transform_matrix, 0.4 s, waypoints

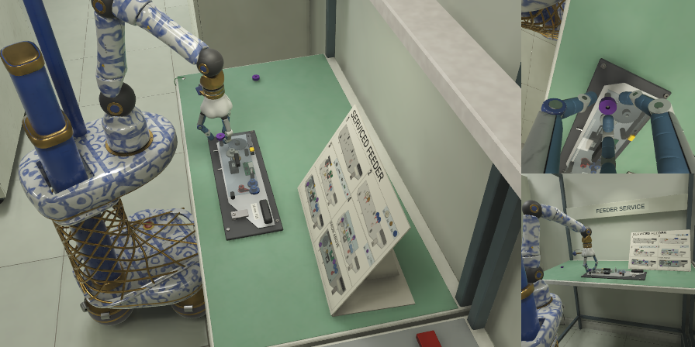R 255 -295 52, 0 1 -100, 89 -46 0, 37, tips 0 -27 147, 23 13 146, -23 14 146. Base. Camera -319 -1511 1093, 37 64 -67, 83 -55 -7
matrix: 0.465 0.885 0.004 0.255 0.885 -0.465 0.009 -0.295 0.010 -0.001 -1.000 0.052; gripper: 0.037; thumb: 0.000 -0.027 0.147; index: 0.023 0.013 0.146; middle: -0.023 0.014 0.146
base: 0.000 0.000 0.000

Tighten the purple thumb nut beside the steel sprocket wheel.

matrix: -0.430 0.903 0.006 0.255 0.903 0.430 0.010 -0.295 0.007 0.010 -1.000 0.052; gripper: 0.030; thumb: 0.000 -0.025 0.147; index: 0.023 0.014 0.146; middle: -0.022 0.013 0.147
base: 0.000 0.001 0.000
